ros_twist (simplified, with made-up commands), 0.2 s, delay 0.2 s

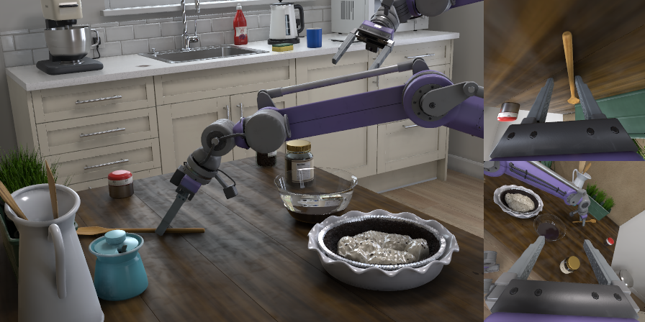R 436 -96 307, 37 77 -52, 92 -22 32, 80. L 797 263 15, 57 10 -82, -17 99 0, 44. Camera 245 1386 527, 30 -91 -29, -95 -30 -5

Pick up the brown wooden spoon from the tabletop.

right_twist: {linear: {x: 0.000, y: 0.000, z: 0.000}, angular: {x: 0.00, y: 0.00, z: 0.00}}
right_gripper: {position: 0.080}
left_twist: {linear: {x: 0.002, y: 0.029, z: 0.016}, angular: {x: 0.04, y: 0.03, z: 0.09}}
left_gripper: {position: 0.044}
